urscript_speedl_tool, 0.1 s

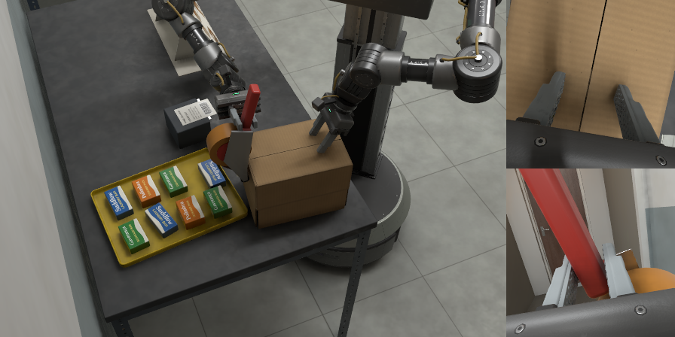R -36 1059 1029, 26 -20 -94, -97 -3 -26, 27. L 151 1189 1092, -41 90 -11, -26 0 96, 54. Base. Camera 1397, -1 77 64, 100 2 0

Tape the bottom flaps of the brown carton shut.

speedl(in_tool([0.021, -0.024, 0.001, 0.27, -0.05, -0.01]), a=5) # right
rq_move(255) # right
speedl(in_tool([0.000, 0.000, 0.000, 0.00, 0.00, 0.00]), a=5) # left
rq_move(128) # left
set_base([0.000, 0.000, 0.00])
